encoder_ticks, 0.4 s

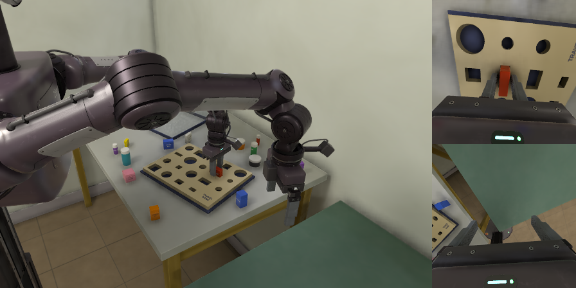R joints 118 10 -137 61 -67 44 138, 631 -167 260, 0 0 -100, 0 -100 0, 110. L joints 83 37 -106 65 -69 3 68, 573 289 40, 0 0 -100, -78 -62 0, 28. Torso joints 931. Base. Camera 361 -721 771, 17 84 -51, 98 -19 2
3393,2165,492,2738,1288,2543,3615,110,2990,2470,841,2785,1265,2084,2817,28,931,0,0,2048

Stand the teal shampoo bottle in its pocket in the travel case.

3393,2166,492,2739,1288,2542,3615,110,3008,2485,850,2809,1243,2082,2823,28,932,0,0,2048
